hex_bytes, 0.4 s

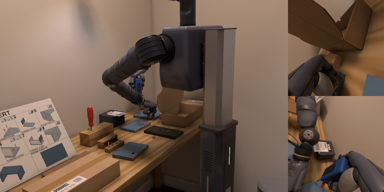R -54 365 1779, 0 100 -4, -95 -1 -30, 35, tips 16 20 124, 25 71 125, 6 71 126, -10 43 56, -22 41 51. L 30 541 1719, 7 91 40, -93 21 -32, 0, tips 21 -44 80, 17 -50 124, 6 -44 74, -10 -41 66, -22 -39 60. Base. Camera 569, -1 23 97, 100 4 0

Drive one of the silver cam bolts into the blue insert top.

7D88037FF800800800C81800800800800800800800800800800800800800800800800800800800800800FFF80080080080D8537F1800800800800800800800800800800800800
